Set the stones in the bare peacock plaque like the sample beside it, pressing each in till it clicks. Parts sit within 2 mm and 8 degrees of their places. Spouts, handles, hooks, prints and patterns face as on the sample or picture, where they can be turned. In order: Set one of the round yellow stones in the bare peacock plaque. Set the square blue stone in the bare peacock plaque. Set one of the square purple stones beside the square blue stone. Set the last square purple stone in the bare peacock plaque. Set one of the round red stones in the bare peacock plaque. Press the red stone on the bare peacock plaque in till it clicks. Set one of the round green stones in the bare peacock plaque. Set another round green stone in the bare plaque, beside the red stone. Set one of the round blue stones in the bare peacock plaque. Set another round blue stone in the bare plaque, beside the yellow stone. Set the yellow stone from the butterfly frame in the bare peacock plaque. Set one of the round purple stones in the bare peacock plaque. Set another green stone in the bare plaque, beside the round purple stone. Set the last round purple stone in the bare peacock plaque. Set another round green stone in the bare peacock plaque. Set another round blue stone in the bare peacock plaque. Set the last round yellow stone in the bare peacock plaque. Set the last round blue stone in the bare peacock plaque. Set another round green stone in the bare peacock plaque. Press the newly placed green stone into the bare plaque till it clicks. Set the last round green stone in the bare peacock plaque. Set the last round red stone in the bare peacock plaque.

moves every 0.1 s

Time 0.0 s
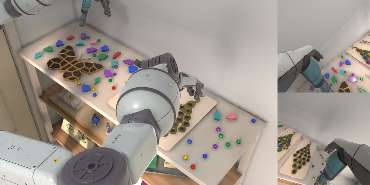C544 R534704451500600499578500563119t521486652i530630654m506630655e482628325 L451700586500600500422500437119t521513652i530370654m506370654e329700576

hold
B500499500
B501497500
B502493500
B503489500
B504486500
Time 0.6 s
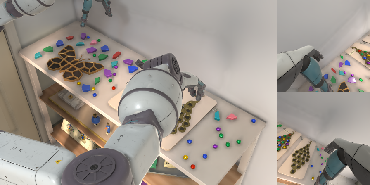C544 R536704450500600499578500563119t521486652i530630654m506630655e485628323 L453700584501600500422500437119t521513652i530370654m506370654e332700574

B505483500
B506480500
B507477500
B507474500
B508471500
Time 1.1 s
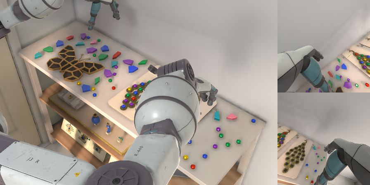C544 R546704443500600499578500563119t521486652i530630654m506630655e494628317 L463700578501600500422500437119t521513652i530370654m506370654e341700567

B509469500
B509467500
B510465500
B510464501
B510463501
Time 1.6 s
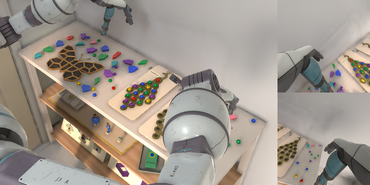C544 R561704432500600499578500563119t521486652i530630654m506630655e510628306 L478700566501600500422500437119t521513652i530370654m506370654e357700556

B511462500
B511461500
B511461500
B511461500
B511461500
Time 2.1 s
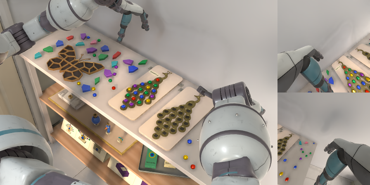C544 R579705419500600499578500563119t521486652i530630654m506630655e528628293 L496700554500600500422500437119t521513652i530370654m506370654e374700544

B511462500
B511463500
B510465500
B509466500
B509468500
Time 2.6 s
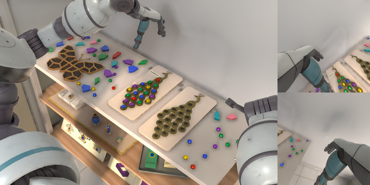C544 R596705407500600499577501563119t521486652i530630654m506630655e545628281 L513700542500600500422500437119t521513652i530370654m506370654e391700532

B509470500
B508472500
B507475500
B506478501
B505481501
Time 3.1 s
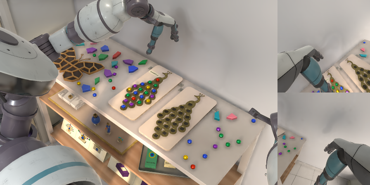C544 R609705398500600499577501563119t521486652i530630654m506630655e557628273 L525700533500600500422500437119t521513652i530370654m506370654e404700523

B505484500
B504487499
B503490500
B501494500
hold
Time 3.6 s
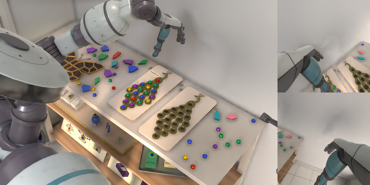C544 R614705395500600499577501563119t521486652i530630654m506630655e563628269 L531700529500600500422500437119t521513652i530370654m506370654e409700519

hold
hold
hold
hold
hold
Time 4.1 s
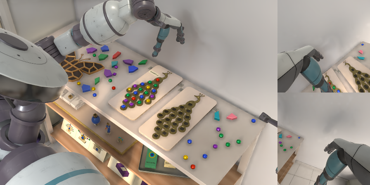C544 R614704395500600499577500563119t521486652i530630654m506630655e562628269 L530700529500600500422500437119t521513652i530370654m506370654e409700519

hold
hold
hold
Li499500500m500506500
Li496500500m500535495
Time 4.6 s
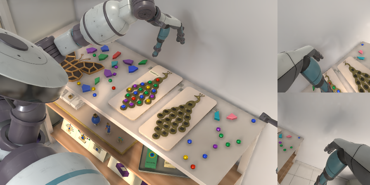C544 R614704395500600499577500563119t521486652i530630654m506630655e562628269 L530700529500600500422500437119t521514652i530370654m506371654e409700519

Li494500499m501565470
Li493500499m502563449
Lm503538447
Lm502513467
hold
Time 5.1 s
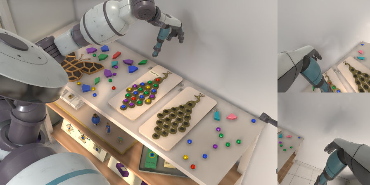C544 R614704395500600499577500563119t521486652i530630654m506630655e562628269 L530700529500600500422500437086t521514652i522371653m508445597e409700519

Lm500501496
hold
L500501499t500498501i500510502
L500502496t500494501i500513502
L501505492t500491501i500515501
L502508486t500489501i500512500
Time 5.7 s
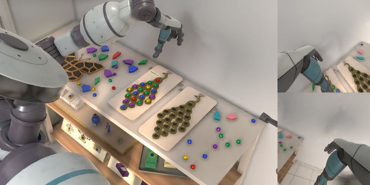C544 R614704395500600499577500563119t521486652i530630654m506630655e562628269 L531701528501600500422501437074t521509653i522384655m508446593e409701519

L503512479t500489501i500511500
L504516473500501500500i500510497
L505520468t500496498i501510491
L505522465t500494499i502510486
L506523463500501500500t500491499i503509484
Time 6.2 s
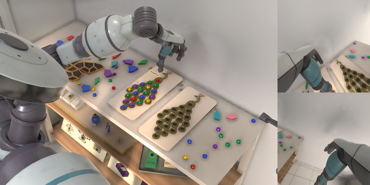C544 R614704395500600499577500563119t521486652i530630654m506630655e563628269 L533710513501600500422501438051t522496653i523402646m508446593e411708516

L506523463t500491498i502509489
L506524463t500490492i501509495
L505524463499501501500t502489485i501509499e508513492
L505524463t502489482i500505500
L505523464500501500500t501490487i500503500
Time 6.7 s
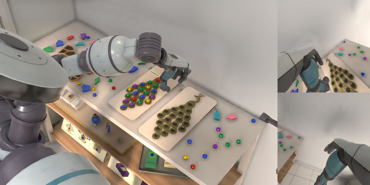C544 R614704395500600499577501563119t521486652i530630654m506630655e563628269 L535723492500600500421500439027t524478639i525416635m508446593e415716510

L505523463t500491494
L506524463500501500500t500491499
L506523463t500501502i500503499m500500499
L505524463500501500500t501501500i500501500m500499500
L505524464500501500500t501499499m500499500e510514487
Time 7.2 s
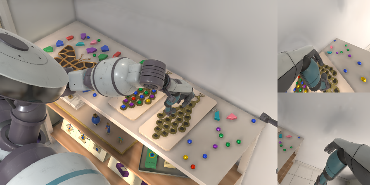C544 R614704395500600499577500563119t521486652i530630654m506630655e563628269 L538736472500600500420500440019t524471634i526418635m508446593e421726503

L505523464t500498498i500501500m500500501
L506523463499501500500t500494498i501506498m500501497
L506524462t500498500i500499500m500501500
L506523464500501500500i500501500
L505524467t500500501i499496501
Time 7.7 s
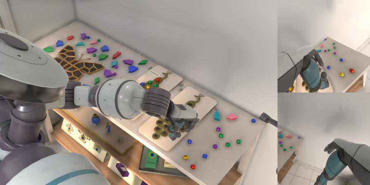C544 R614704395500600499577501563119t521486652i530630654m506630655e563628269 L541749452500600500419500441013t524467633i526419635m508446592e427735494

L504523471500501500500m500499501e507512486
L503521477e505509489
L502518484
L501516490
L501511495
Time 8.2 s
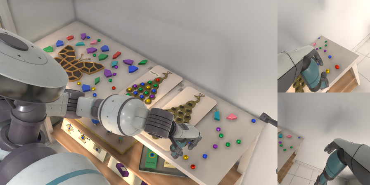C544 R614704395500600499577500563119t521486652i530630654m506630655e563628269 L543759441500600500419500442015t524467633i526417635m508445593e430740487

L500507498
L500504500
L500502500
L500501500
hold
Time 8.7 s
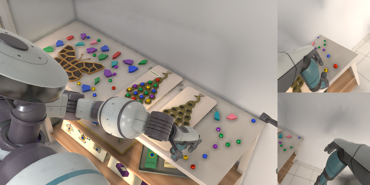C544 R614704395500600499577500563119t521486652i530630654m506630655e562628269 L543762441500600500419500442015t524467633i526417635m508445593e429741487

hold
L501503501
L502506501500499500500
L502509502500498500500
L503510502500498500500
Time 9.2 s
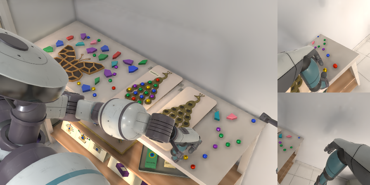C544 R614704395500600499577500563119t521486652i530630654m506630655e562628269 L543765441500600500420500440015t524467633i526417635m508445593e429742486

L502511501
L500510500500499500500
L499508500
L500505500
L500504500e499498502
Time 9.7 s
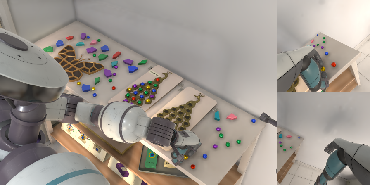C544 R614704395500600499577500563119t521486652i530630654m506630655e562628269 L544769441500600500420500439015t524467633i526417635m508445593e427744484

hold
L501501501
hold
L500500500
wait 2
L500502500
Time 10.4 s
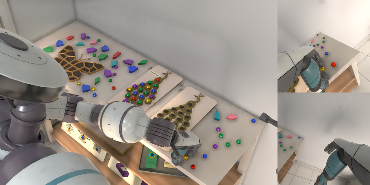C544 R614704395500600499577500563119t521486652i530630654m506630655e563628269 L544769441500600500420500439015t524467633i526417635m508445593e427743485

L500504500
L500504500
Li500500501
hold
Li500500502
Lt500498500
L500499500t500495500i500504501
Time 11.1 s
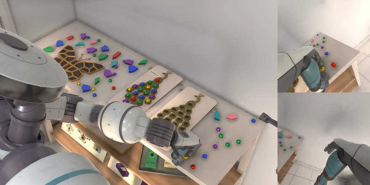C544 R614704395500600499577500563119t521486652i530630654m506630655e563628269 L544770442500600500421500439013t524466633i526418635m508445593e427743485

L500495500
L500494501i501505500
Li501505500
L500499500t500499500i501505500
Lt500498500i500505500
